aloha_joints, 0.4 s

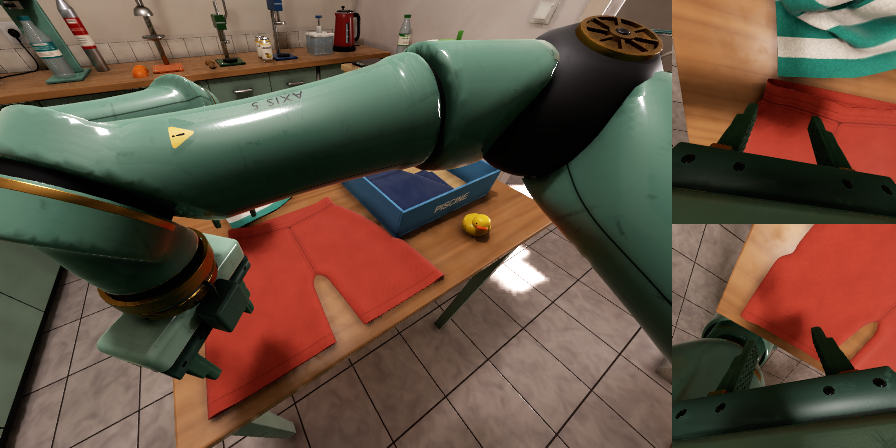R joints 127 -15 -88 99 -102 101 2, 315 140 113, -1 0 -100, 98 -19 -1, 65. L joints 116 46 -95 99 132 -110 119, 560 236 73, 0 0 -100, 52 -86 0, 62. Torso joints 167. Base. Head 3 46. Camera 229 4 399, 70 4 -72, 5 -100 0
[2.023, 0.803, -1.656, 1.723, 2.299, -1.924, 2.081, 0.56, 2.214, -0.254, -1.542, 1.729, -1.782, 1.760, 0.040, 0.59, 0.167, 0.000, 0.000, 0.000, 0.052, 0.798]

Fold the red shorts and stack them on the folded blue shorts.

[2.007, 0.805, -1.656, 1.726, 2.281, -1.910, 2.075, 0.50, 2.166, -0.306, -1.560, 1.736, -1.834, 1.741, 0.405, 0.52, 0.167, 0.000, 0.000, 0.000, 0.053, 0.798]
